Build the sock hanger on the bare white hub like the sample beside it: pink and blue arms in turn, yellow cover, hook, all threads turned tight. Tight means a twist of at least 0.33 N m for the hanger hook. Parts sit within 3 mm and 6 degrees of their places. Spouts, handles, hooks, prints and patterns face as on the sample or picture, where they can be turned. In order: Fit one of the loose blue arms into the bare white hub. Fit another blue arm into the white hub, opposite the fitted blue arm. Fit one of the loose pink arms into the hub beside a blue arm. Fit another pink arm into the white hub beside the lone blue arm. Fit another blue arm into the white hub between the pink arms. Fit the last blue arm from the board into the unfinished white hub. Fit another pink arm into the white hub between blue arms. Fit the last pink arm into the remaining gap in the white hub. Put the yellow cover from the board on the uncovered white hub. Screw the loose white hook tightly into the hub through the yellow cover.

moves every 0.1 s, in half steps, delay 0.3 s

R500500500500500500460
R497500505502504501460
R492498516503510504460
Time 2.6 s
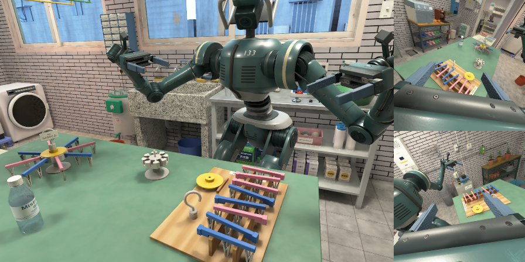C522 R465530474579521442440507420110e446569555 L573539393405531491490500600110e640583439

R485496528503518506460
R480494542506524510460
R478494550510530512460
R480494555511532513460
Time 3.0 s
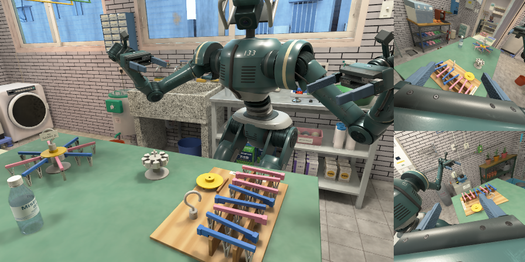C522 R463530477574524437434507425080e445569560 L573539393405531491490500600110e640583439

R482492556511532513468
R482492559512532511500
R486494560513532509500
R489494562513534509500
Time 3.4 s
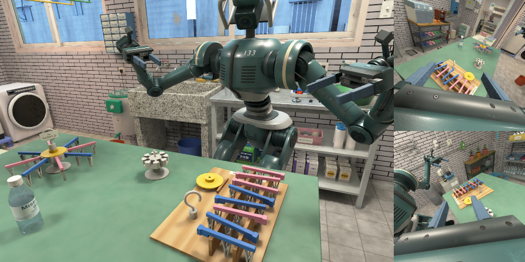C522 R459529487558534426421505440049e445566572 L573539393405531491491500600110e640583439

R491492563513534509500e524468578
R494492562514532508500
R497494564515532506500
R501494566517532507500
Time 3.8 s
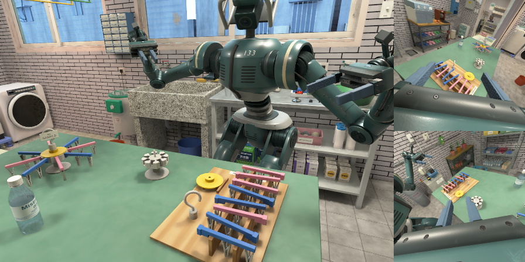C522 R456527500536545418408503461030e447559591 L573539393405531491491500600110e640583439

R504494568517532507500
R505492566516530504500
R507494556512524502500
R505496541511518501500
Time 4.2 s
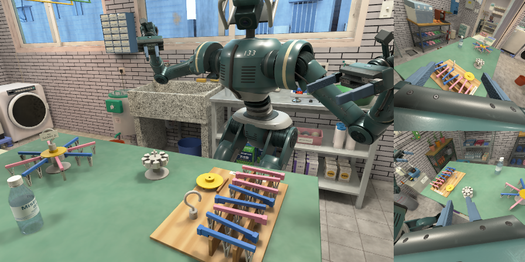C522 R456525513514555418401501484030e453555603 L573539393405531491491500600110e640583439

R503500524506512501500
hold
hold
hold
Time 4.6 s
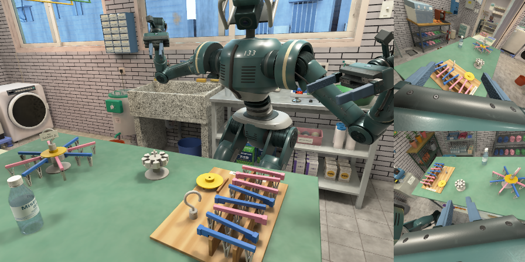C522 R457524524499562421400500501030e454555605 L573539393405531491491500600110e640583439

hold
B500501500
B501503499
B501504499
B502505498
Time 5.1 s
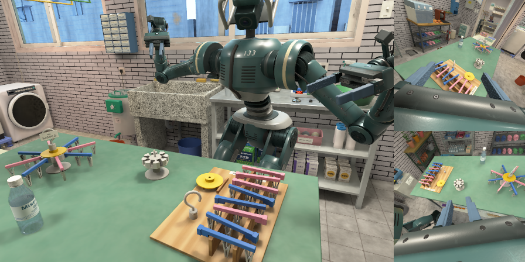C522 R457524524498562422400500502030e454555605 L573539393405531491490500600110e640583439

B502506498
B502508498
B502509498
B502509497
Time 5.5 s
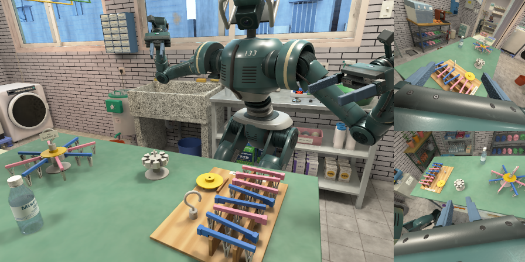C522 R458524523498562422400500503030e455555604 L573538391405531491491500600110e641583438

B503509497
B503510497
B503510497
B503511497
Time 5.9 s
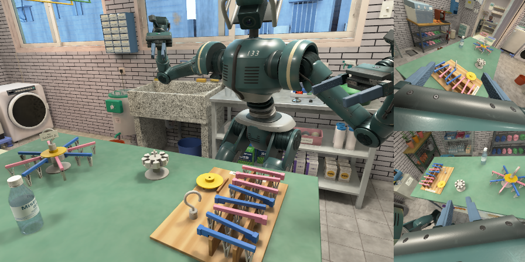C522 R460524520497562422400500503030e458555601 L574539387405531492492500600110e642583433

B503510497
B503510497
B503510497
B503509497
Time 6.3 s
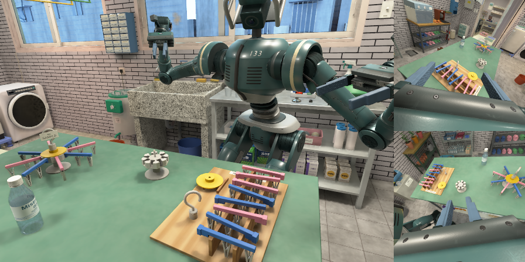C522 R462524518497562422400500504030e460555599 L575538384405531493492500600110e643583429

B502508497
B502507497
B502507498
B502506499
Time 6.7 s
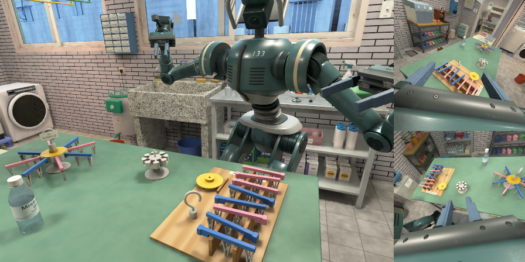C522 R464524514496562422400500505030e463555596 L576539379405531494493500600110e644583424

B501504499
B500503499
hold
hold
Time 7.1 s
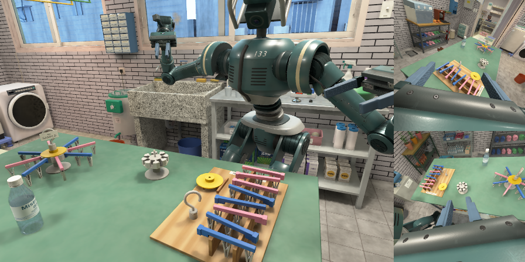C522 R465524513495562422400500506030e465555594 L576539377405531494494500600110e645583421

B501500500
B501501499
B501502499
B501503499
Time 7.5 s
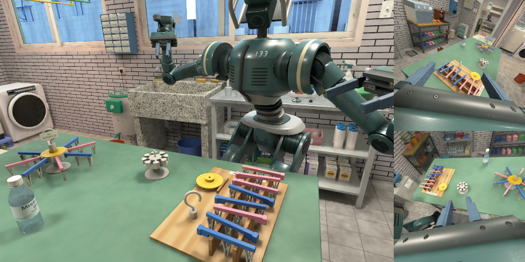C522 R465524513495562422400500506030e465555594 L576539377405531494494500600110e645583421

B501504499
B501504499
B501505499
B501505499
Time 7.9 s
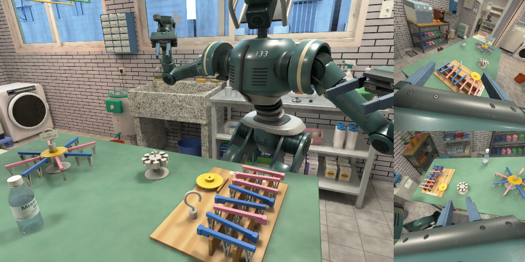C522 R465524512495562422400500506030e466555593 L576539376405531495494500600110e645583420

B501505498
B502505498
B502505498
B502505499
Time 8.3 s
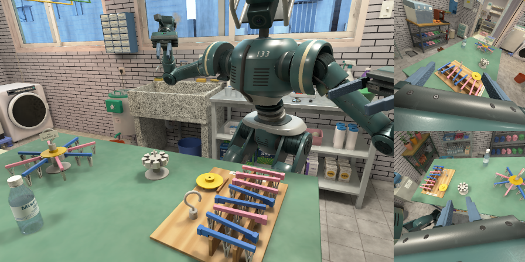C522 R467524510495562422400500506030e467555591 L577539374405531495495500600110e646583418

B501505499
B501504499
B501504499
B501503499
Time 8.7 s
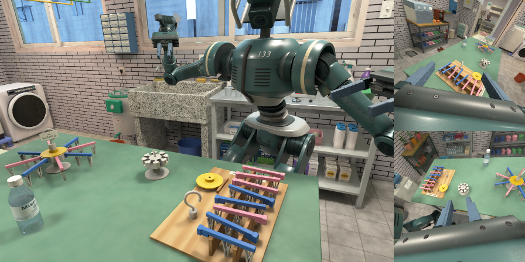C522 R467524509495562422400500507030e468555590 L577539372405531495495500600110e646583416

B501503499
hold
B500501499
hold
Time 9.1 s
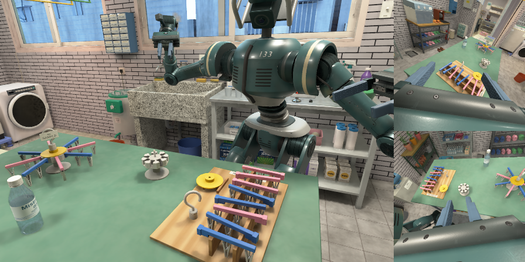C522 R468524508494562422400500507030e469555589 L577539370405531496495500600110e647583414

hold
hold
L500482500500500500460
L497468501501502498460
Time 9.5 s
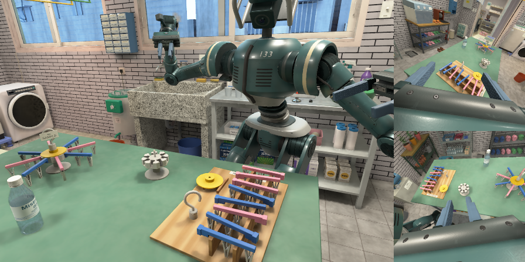C522 R468524508494562422400500507030e470555589 L577539370405531496496500600110e647583413

L483482507499508493460
L467510512499516488460
L453538516500524484460
L445558518498530478460
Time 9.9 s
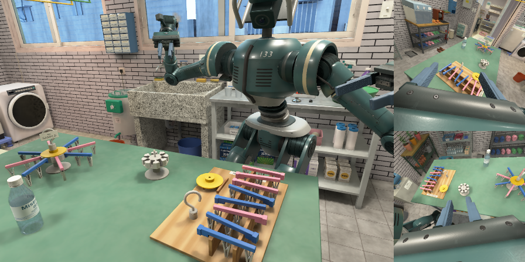C522 R468524508494562422400500507030e470555589 L576535371406533498498500600088e648579410

L444572520496530478460
L444580520496530478465
L446586521493530478500
L447588519493530478500
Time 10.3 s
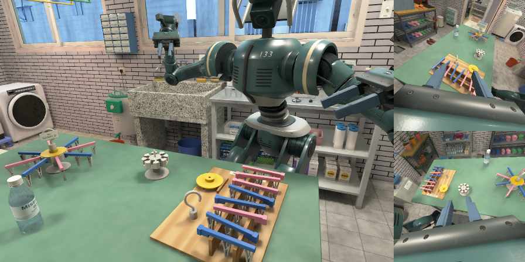C522 R468524508494562422400500507030e470555589 L565545374413546516518500598052e648573406

L445590518492530480500
L448592517490528481500
L451594515490528481500
L454594514489526483500
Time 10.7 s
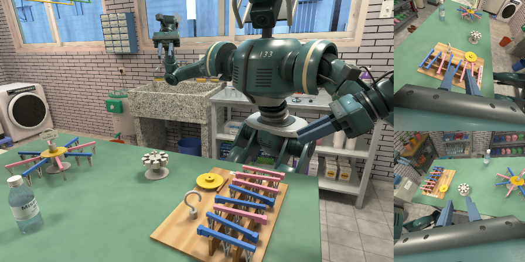C522 R468524508494562422400500507030e470555589 L553564378426560531539500592026e647567400

L458594511490524485500
L462588512490520488500
L476570507495512493500
L488550505497506496500
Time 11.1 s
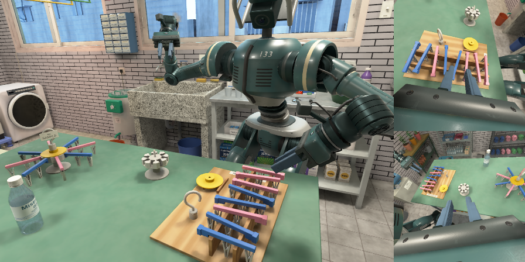C522 R468524508494562422400500507030e470555589 L544581381440570538554500584026e642564395

L496526503498502499500
hold
hold
L501500498
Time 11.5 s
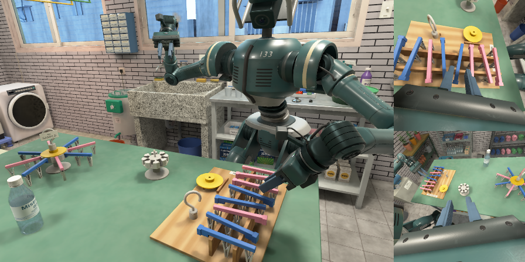C522 R468524508494562422400500507030e470555589 L540595382447574541561500579026e634570394

L498502499
L494510503
L489520508
L489524508498498499500
L493526505
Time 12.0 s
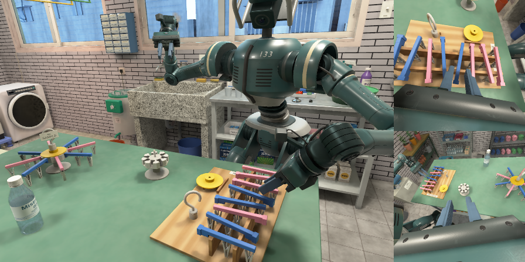C522 R468524508494562422400500507030e470555589 L540595382447574540561500579026e634570394

L495524504
L499520502
L500512500
hold
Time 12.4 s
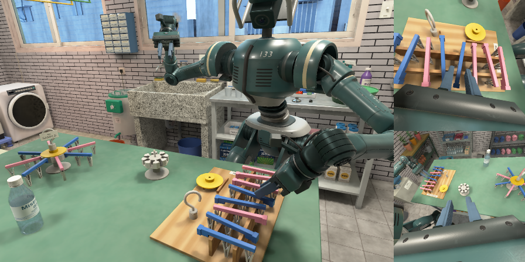C522 R468524508494562422400500507030e470555589 L538600383447575539560501580026e633572395

hold
L500498500500500500474
hold
hold
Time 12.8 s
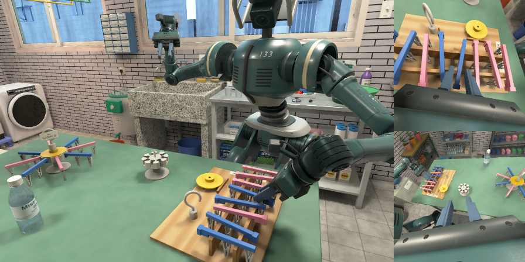C522 R468524508494562422400500507030e470555589 L537603383447575539560501580026e633573395

L500500500
hold
hold
hold
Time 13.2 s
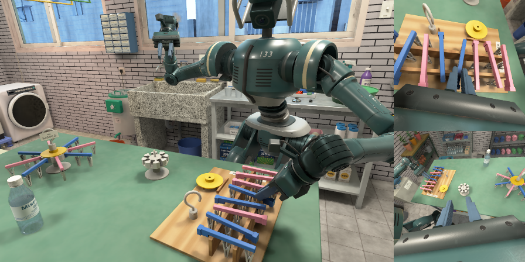C522 R468524508494562422400500507030e470555589 L537603383447575539560501580009e633573395

hold
L500480500
L500458500
L498440499
L491436504500498500500
L467442519500488500500
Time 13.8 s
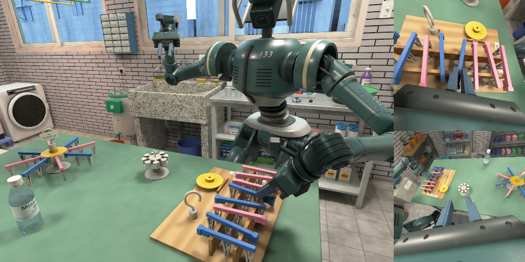C522 R468524508494562422400500507030e470555589 L537600383447575539560501580009e633573395

L441454534502476501500
L420466548502468501500e449522493
L411474552500464500500e435528495
L406478554500460500500
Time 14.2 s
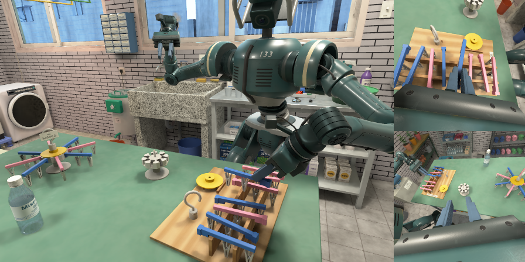C522 R468524508494562422400500507030e470555589 L533588386445575536555501583009e631570392

L407482555502460501500
L406484557502460501500
L406488557500460500500
L407490555499460502500
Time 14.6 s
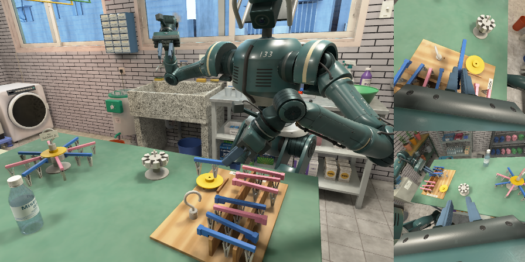C522 R468524508494562422400500507030e470555589 L514583396437575521531500595009e618574391

L410492554499460502500
L410496554500462500500
L410498554500462500500e381510550
L410500554499460502500e387500555
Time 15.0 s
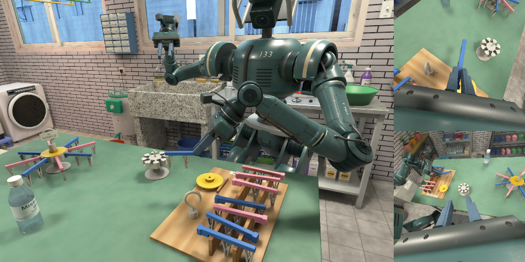C522 R468524508494562422400500507030e470555589 L495580408434575502503500600009e596579392

L412500555499460502500e393474543
L412504555500460500500e400448530
L413510553502462501500e402434531
L415516552502462501500e408430541
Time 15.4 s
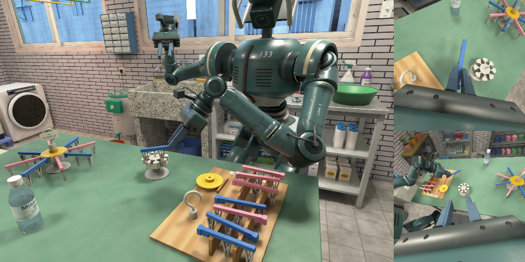C522 R468524508494562422400500507030e470555589 L476580420436575484475500597009e572580402

L420524548500464500500e415430550
L440534536500474500500e440444540
L465546520502484501500e467466523
L486550506502492501500e488480505
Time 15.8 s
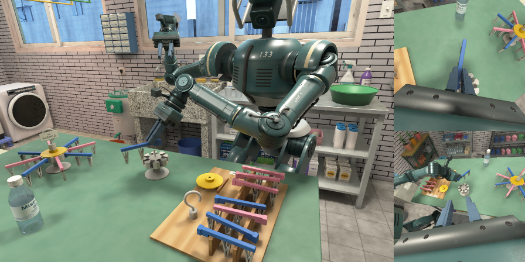C522 R468524508494562422400500507030e470555589 L457582431443575467449500586009e551568409

L497546501e497490496
L501528498e503496495
hold
hold
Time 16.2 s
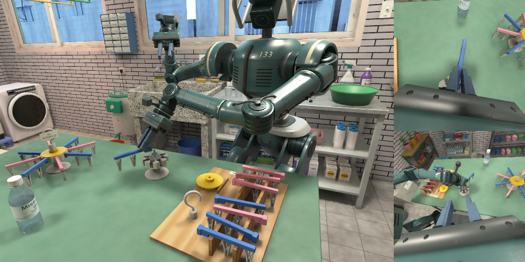C522 R468524508494562422400500507030e470555589 L450591435446574461441500580009e542559415

hold
hold
L498504499
L495506497e496490498
L493508496e495484497
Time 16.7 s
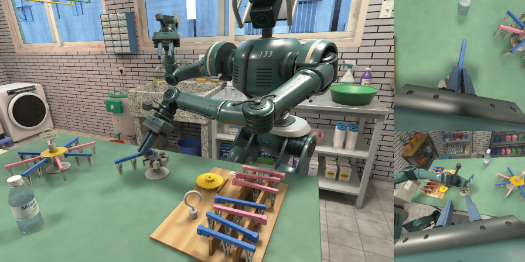C522 R468524508494562422400500507030e470555589 L450594435446575461441499580009e542559415

L491506495e496484498
L491508495499500502500
L493506496
L495508497
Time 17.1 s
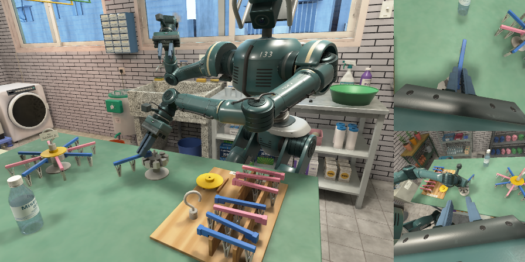C522 R468524508494562422400500507030e470555589 L449595434446575461441499580009e541556414

L497510496e496492498
L499512497e497486496
L499510497e496488498
L500510500500502500500
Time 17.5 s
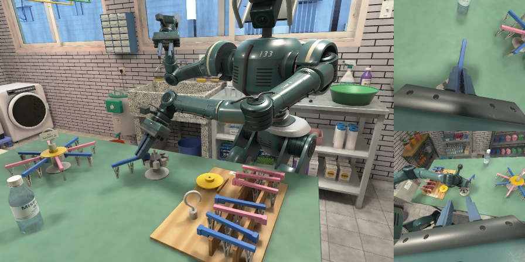C522 R468524508494562422400500507030e470555589 L448597434446574461441499581009e541556415

L500512500
L500512500
L500512500
L499512502
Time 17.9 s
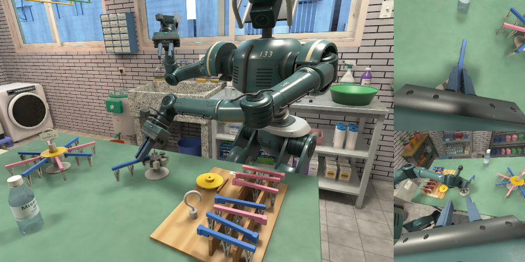C522 R468524508494562422400500507030e470555589 L448599433445574461441500581009e540555414

L500510500
L502506501
hold
hold
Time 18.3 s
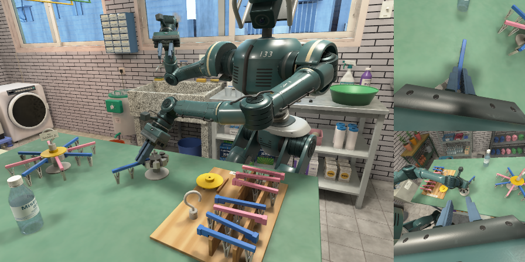C522 R468524508494562422400500507030e470555589 L447602434445574461441499581009e541556415

hold
L498500499500500500512
hold
L500500500
hold
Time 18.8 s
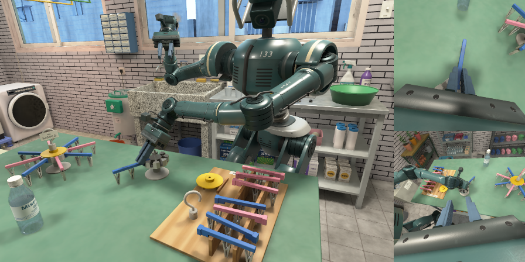C522 R468524508494562422400500507030e470555589 L448602434445574461441499581012e541556415

L501490498
L501472498
L514458487500506500500
L536456471499514502500
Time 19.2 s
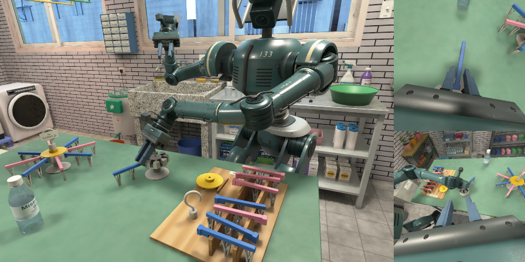C522 R468524508494562422400500507030e470555589 L448602434445574461441499581021e541556415

L559462452499524502505
L573468444498530504500
L579476438498534504500
L582480435498534504500
